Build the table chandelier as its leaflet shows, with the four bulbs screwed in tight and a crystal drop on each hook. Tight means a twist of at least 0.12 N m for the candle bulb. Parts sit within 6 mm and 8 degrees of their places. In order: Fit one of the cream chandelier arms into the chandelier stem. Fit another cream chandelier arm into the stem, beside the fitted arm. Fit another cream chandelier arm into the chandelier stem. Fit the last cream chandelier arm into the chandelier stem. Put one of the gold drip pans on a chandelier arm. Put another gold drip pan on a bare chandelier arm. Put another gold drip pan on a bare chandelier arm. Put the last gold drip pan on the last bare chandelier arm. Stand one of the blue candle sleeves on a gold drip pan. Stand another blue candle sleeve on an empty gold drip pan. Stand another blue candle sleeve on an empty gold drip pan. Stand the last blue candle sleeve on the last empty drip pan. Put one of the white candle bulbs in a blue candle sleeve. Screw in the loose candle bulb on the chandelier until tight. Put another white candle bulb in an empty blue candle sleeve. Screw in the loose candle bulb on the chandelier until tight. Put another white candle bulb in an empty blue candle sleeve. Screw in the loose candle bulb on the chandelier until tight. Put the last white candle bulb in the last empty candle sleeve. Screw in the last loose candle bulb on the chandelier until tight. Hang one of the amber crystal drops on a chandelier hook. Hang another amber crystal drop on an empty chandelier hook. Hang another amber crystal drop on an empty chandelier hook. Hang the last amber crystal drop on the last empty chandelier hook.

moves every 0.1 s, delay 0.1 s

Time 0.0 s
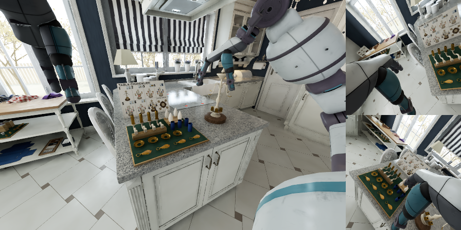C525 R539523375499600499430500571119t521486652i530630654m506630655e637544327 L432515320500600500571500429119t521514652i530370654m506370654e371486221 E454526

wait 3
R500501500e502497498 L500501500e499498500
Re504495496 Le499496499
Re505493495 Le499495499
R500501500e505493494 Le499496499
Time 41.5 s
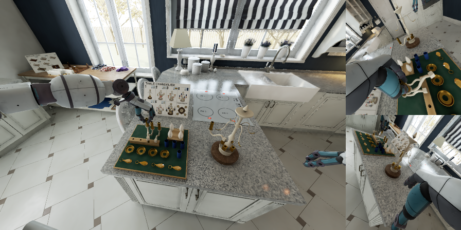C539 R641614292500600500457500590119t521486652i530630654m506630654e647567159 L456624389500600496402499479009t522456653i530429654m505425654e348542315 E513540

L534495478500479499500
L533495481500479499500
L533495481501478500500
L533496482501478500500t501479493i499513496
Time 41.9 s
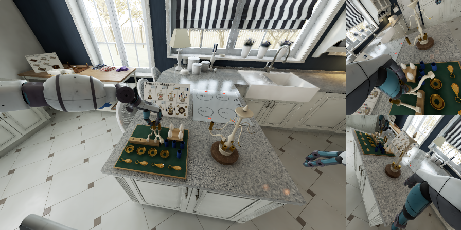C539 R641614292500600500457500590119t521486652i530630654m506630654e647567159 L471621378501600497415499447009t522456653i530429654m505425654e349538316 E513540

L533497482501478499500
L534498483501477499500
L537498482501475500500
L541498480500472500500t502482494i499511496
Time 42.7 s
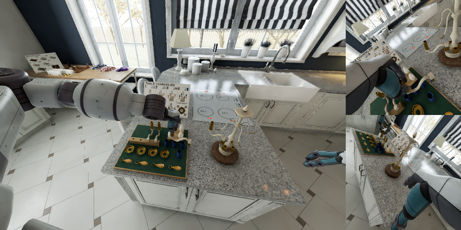C539 R641614292500600500457500590119t521486652i530630654m506630654e647567159 L500619363504600499469501405009t521457653i530429654m506425654e379542341 E513540

L552499474500467501500e593508543
L553499474500467501500t501483494i499510496e599511536
L555497473499468501500t502482494m501508497e601514527
L556500472499470502500t502481493i499511496e601518519
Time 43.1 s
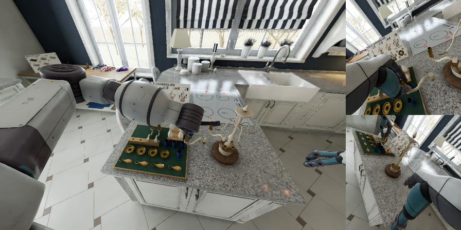C539 R641614292500600500457500590119t521486652i530630654m506630654e647567159 L521618352506600501515501401009t521457653i530429654m506425654e416547354 E513540

L556498472499473502500e599505510
L555499472499476502500m500509496e594483502
L547499477500481501500t502481493e580470496
L537500482500486501500i499512496e561471493
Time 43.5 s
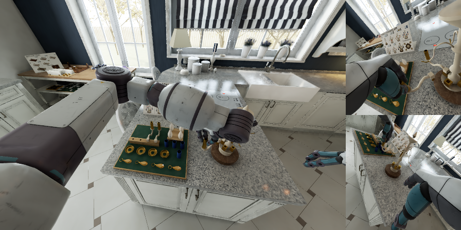C539 R641614292500600500457500590119t521486652i530630654m506630654e647567159 L542618340505600502549500413009t522456653i530429654m505425654e453543355 E513540

L522501490499492501500e537482495
L509499496
L500500500
hold
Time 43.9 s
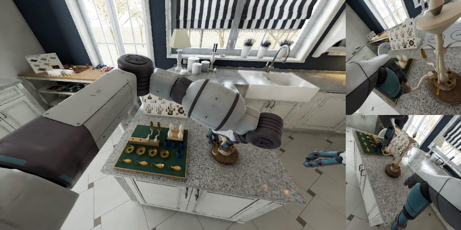C539 R641614292500600500457500590119t521486652i530630654m506630654e646567159 L550618337503600502557500418009t522456653i530429654m505425654e462538353 E513540

hold
hold
hold
Lt501482494i499511496
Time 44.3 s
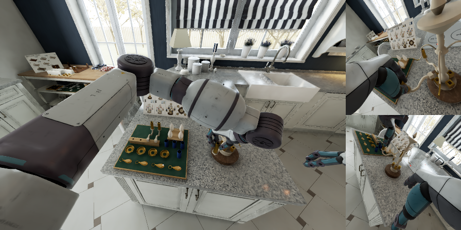C539 R641614292500600500457500590119t521486652i530630654m506630654e647567159 L550618337503600502557500418009t522456653i530429654m505425654e462538353 E513540

L501501501501500500500
L503504502502502500500e505494498
L506507503504504500500e509488497
L508508504505505500500e511485496
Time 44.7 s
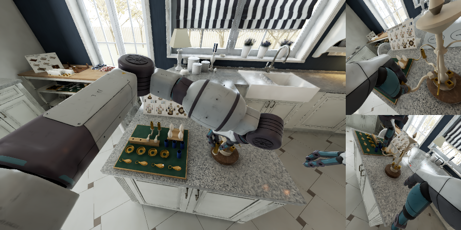C539 R641614292500600500457500590119t521486652i530630654m506630654e647567159 L551619337503600504556501417009t521456653i529429654m505425654e464536353 E513540

L507509503504505500500e511488497
L504506503e506493498
L501504501
L500503500
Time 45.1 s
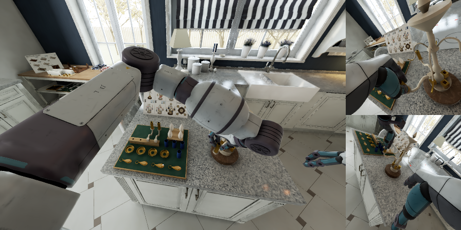C539 R641614292500600500457500590119t521486652i530630654m506630654e647567159 L553623339503600508551505414009t521456653i529429654m505425654e467533352 E513540

L500504500
L500505500
L500505500
L500505500
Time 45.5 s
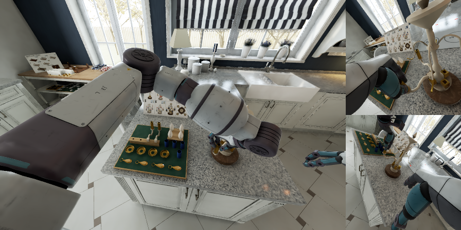C539 R641614292500600500457500590119t521486652i530630654m506630654e647567159 L553625339504600508551505414009t521456653i529429654m505425654e467535352 E513540

L500504500
hold
hold
hold
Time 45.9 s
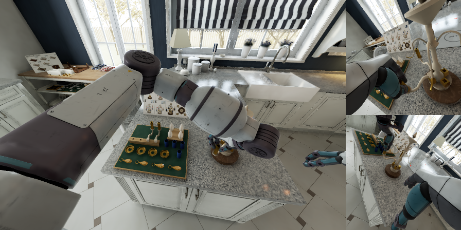C539 R641614292500600500457500590119t521486652i530630654m506630654e647567159 L553626339504600508551505414009t521456653i529429654m505425654e468535352 E513540

L501501501499500501500
L501503501498500502500
L502505502498500503500
L502506501498501504500
L501506501498501503500
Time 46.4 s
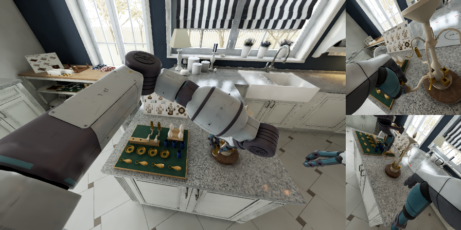C539 R641614292500600500457500590119t521486652i530630654m506630654e647567159 L554627340501600506551505414009t521456653i529429654m505425654e469537352 E513540

L500506500499500502500
L500506500
L500507500t501483494
L500506501
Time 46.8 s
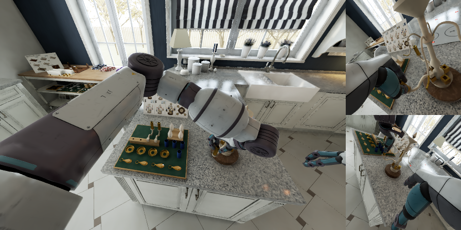C539 R641614292500600500457500590119t521486652i530630654m506630654e647567159 L554630340498600504551505414009t521456653i529429654m505425654e470538352 E513540

L500505501
L501503501500500499500
L501503500501500498500
L501502501t502482494i500510496m502510496
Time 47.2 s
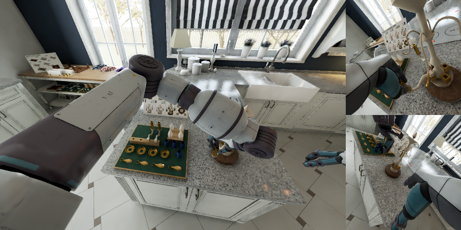C539 R641614292500600500457500590119t521486652i530630654m506630654e647567159 L554631340499600504551505414008t521456652i529430654m505425654e470539352 E513540

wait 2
Lt502481493
hold
Lt501490497i500505498m500506498
Lt500501500i500500501m500501500
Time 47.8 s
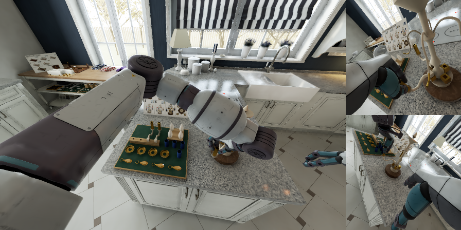C539 R641614292500600500457500590119t521486652i530630654m506630654e647567159 L554631339500600505551505414009t520456652i530431653m505424654e470539352 E513540

Li500499500m500499500
Lt500501500
L501501501i500498500
Lt500501500i500498500m500500499
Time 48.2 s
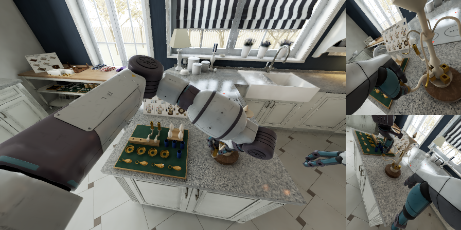C539 R641614292500600500457500590119t521486652i530630654m506630654e647567159 L554632340500600505551505414012t520458653i530429654m505422655e470539352 E513540

Lt500505500i500494500m500496499
Lt501510500i500489500m501491499
Lt501510500i500488501m501490500
Lm500495501
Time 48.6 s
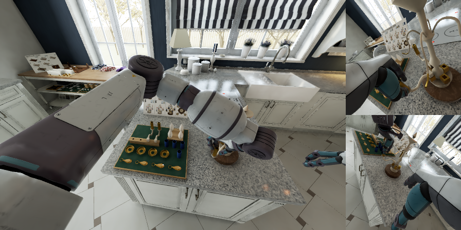C539 R641614292500600500457500590119t521486652i530630654m506630654e647567159 L554632340500600505551505414032t521468653i530418654m506413654e470539352 E513540

Lm500500501
hold
Lt500500501i500499500
Lm500501500
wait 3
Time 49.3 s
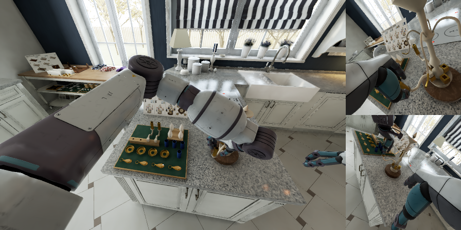C539 R641614292500600500457500590119t521486652i530630654m506630654e647567159 L554632340500600505551505414034t521469653i530415655m506415655e470539352 E513540

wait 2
R499500501
R499500502500499500500
R498500502
R498501502
R496501503
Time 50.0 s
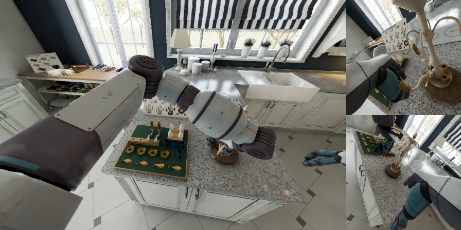C539 R640614293500600500456500590119t521486652i530630654m506630654e647567160 L554632340500600505551505414034t521469653i530415655m506415655e470539352 E513540

R496501504501499501500e500503503
R496500504e501505504 Le502496500
R496501505500499501500e501505504
R495501505500498500500e502502505
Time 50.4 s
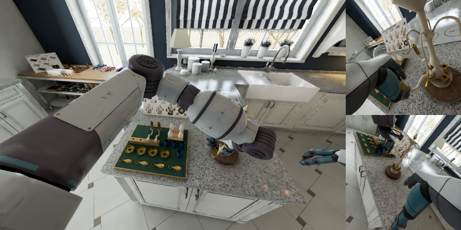C539 R638614294499600501455499589119t521486652i530630654m506630654e648568161 L554632339500600505551505414034t521469653i530415655m506415655e470538351 E513540

R494500506e502502505
R493501506500498501500e502503505
R493501507500498501500e503502507
R494500507501498501500e502502506
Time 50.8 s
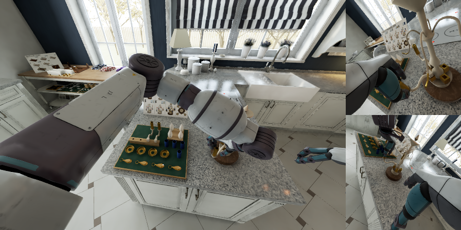C539 R636614297498600501452498588119t521486652i530630654m506630654e649568164 L554631339500600506551505414034t521469653i530415655m506415655e470538351 E513540

R493501507501498500500e502502507
R492497509501498500500e503501508
R491502507500498501500e503502510
R491502508500498501500e503503511
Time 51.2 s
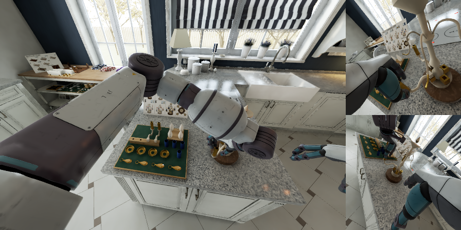C539 R633615300498600501450498586119t521486652i530630654m506630655e650569168 L554632339499600505551505414034t521469653i530415655m506415655e470539352 E513540

R492497510501497500500e503502509 L501497501500500500500
R491501509500497500500e504499511
R491499509501497500500e503501510
R490498509e503500510
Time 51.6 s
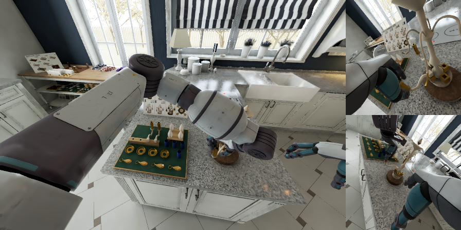C539 R629614305498600502446497584119t521486652i530630654m506630654e652569172 L554631340499600505551505414034t521469653i530415655m506415655e470538351 E513540

R490500508500497500500e503502511
R491498509500497500500e503502512
R491498509501497500500e503499511 L500499501
R491500508500497500500e504497510
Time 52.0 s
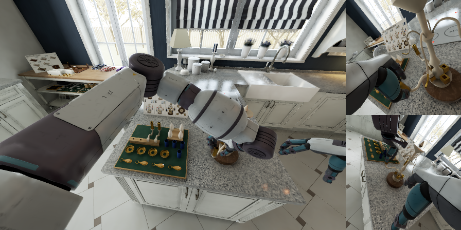C539 R626614308498600502443497582119t521486652i530630654m506630654e653569177 L554632340499600505551505414034t521469653i530415655m506415655e470538352 E513540

R491498509500497500500e504498511
R491497509500497500500e504497512
R491496509501497500500e503497511
R492497507500497499500e503496510
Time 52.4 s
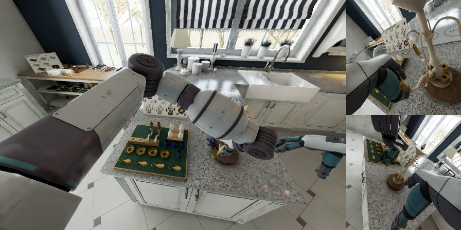C539 R621613312498600502439497579119t521486652i530630654m506630654e655567181 L554631339499600505551505414034t521469653i530415655m506415655e470538351 E513540

R492497507500497499500e503496510
R493497507500497499500e503495511
R493498507500498499500e503494510
R494496507500498498500e503494510
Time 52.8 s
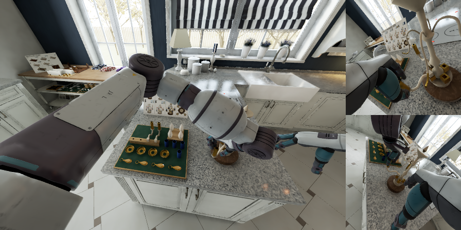C539 R619612315500600502436499577119t521486652i530630654m506630654e656565186 L554632340499600505551505414034t521469653i530415655m506415655e470538352 E513540

R495496506500498498500e503492509
R496496505500497498500e503492507
R497495504e502492507
R497496504500498498500e502492508
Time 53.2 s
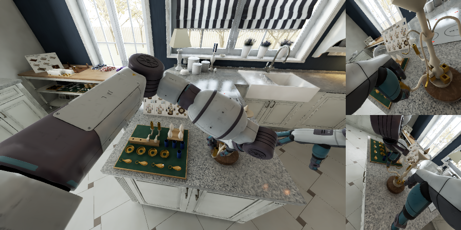C539 R617610317503600502434501575119t521486652i530630654m506630654e658561189 L554631340499600505551505414034t521469653i530415655m506415655e470538351 E513540

R498496504500498498500e502491508
R499495503500498498500e502489506
R501495502499499498500e502488504
R502496501499499497500e502488504
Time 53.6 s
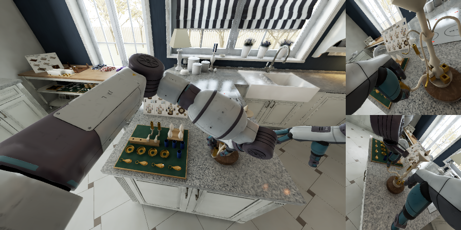C539 R617609318506600501432503573119t521486652i530630654m506630654e659557191 L554632340499600505551505414034t521469653i530415655m506415655e470538351 E513540

R503495501500499497500e501488504
R502497500500500498500e501488502
R504494500500500497500e501486500
R505497498499500497500e501488499
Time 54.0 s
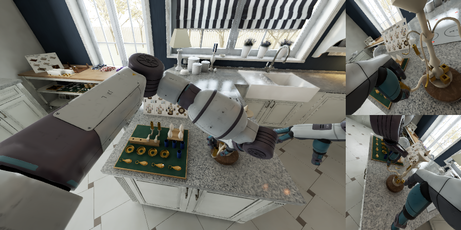C539 R618607318510600500432507573119t521486652i530630654m506630654e659552192 L554632339499600505551504414034t521469653i530415655m506415655e470538352 E513540

R507494499e500486499
R507494498499501498500e499487498
R508496497499501497500
R509496496
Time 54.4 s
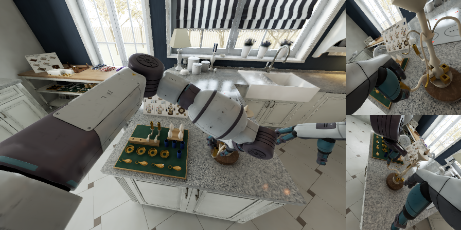C539 R622604317514599499433510573119t521486652i530630654m506630654e659548192 L554632339499600505551505414034t521469653i530415655m506415655e470538352 E513540

R509497495499501498500
R510496494499502498500
R510496494500502498500e499490493 Le500501500
R510496494500502498500
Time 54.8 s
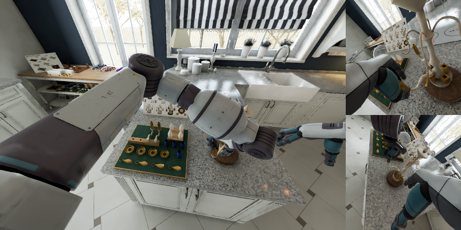C539 R625603315516599498434512574119t521486652i530630654m506630654e659543189 L554632339499600505551505414034t521469653i530415655m506415655e470538352 E513540

R512496493500502498500
R513496491500503498500
R512498491499503498500e498494489 Le499500500
R511498491e498497491
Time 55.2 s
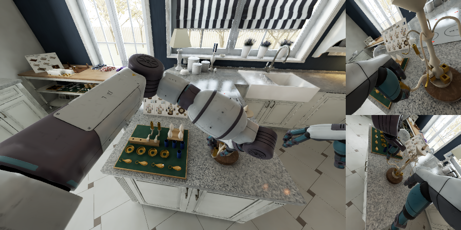C539 R629602312518598497437514576119t521486652i530630654m506630654e658539185 L554632339499600505551504414034t521469653i530415655m506415655e470538352 E513540

R512497492500502499500e498500488
R512499491500503499500
R511498491500504500500
R511502490499503500500e497497490
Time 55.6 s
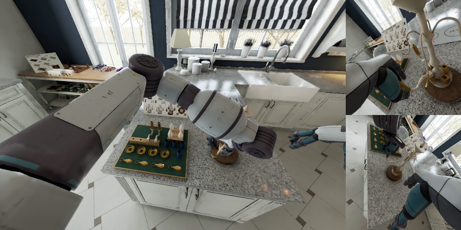C539 R634601309519598496440515579119t521486652i530630654m506630654e657539181 L554632340499600505551505414034t521469653i530415655m506415655e470539352 E513540

R510500491500503500500e497501488 Le501501502
R510500491500503500500e497503488
R510496491501503500500e496500486
R508504489500503501500e497503489 Le500502499
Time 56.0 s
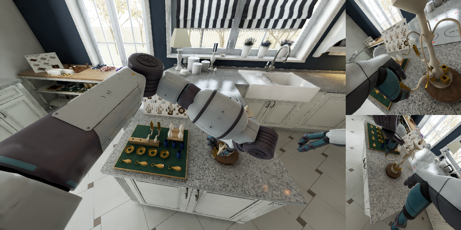C539 R638601303519598495444515581119t521486652i530630654m506630654e655538175 L554631339499600505551504414034t521469653i530415655m506415655e470537351 E513540

R508504490500503501500e497505489
R508498493501503501500e497503488
R507506490499503501500e497504489
R506505491500503501500e497507489
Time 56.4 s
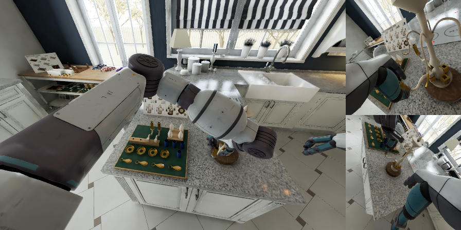C539 R641602300517598495447514584119t521486652i530630654m506630654e654540171 L554632339499600505551504414034t521469653i530415655m506415655e470538351 E513540

R506503492501503501500e496507488
R505501493501502502500e497506491
R504508491500502502500e497507492
R504503494501502502500e497507491
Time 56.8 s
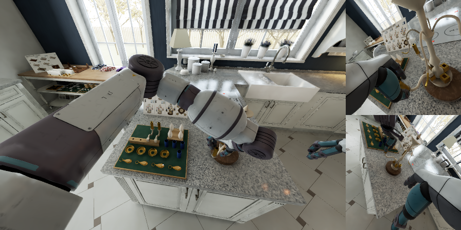C539 R643603298515599496449511585119t521486652i530630654m506630654e652543167 L554631340500600505551505414034t521469653i530415655m506415655e470538352 E513540

R503506493500503502500e497508492
R502506494500502502500e497509492
R502506495501502502500e497509494
R501505495501502502500e497509494
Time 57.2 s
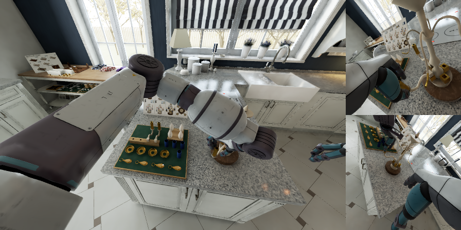C539 R644606295512599496452510587119t521486652i530630654m506630654e651546163 L554632339499600505551504414034t521469653i530415655m506415655e470539352 E513540

R501504495501502502500e497508493
R500507495500501503500e498509495
R500507497501501503500e497510494
R500505498501501502500e497510494
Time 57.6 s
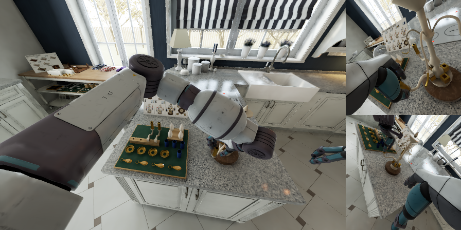C539 R644607294509600497453507588119t521486652i530630654m506630654e650550161 L554631340500600505551505414034t521469653i530415655m506415655e470538352 E513540

R499507497500501502500e498509496
R499502498501501502500e498507495
R499505497501501502500e498507497
R498509497500501502500e498509497
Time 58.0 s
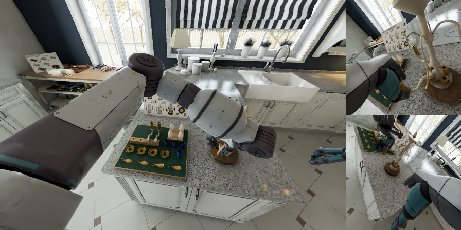C539 R644610293506600498454505589119t521486652i530630654m506630654e649554160 L554632340499600505551505414034t521469653i530415655m506415655e470539352 E513540

R498505499501501502500e497511496
R498502500501501502500e498507498
R498504499e498507496
R498503499501501501500e498506497
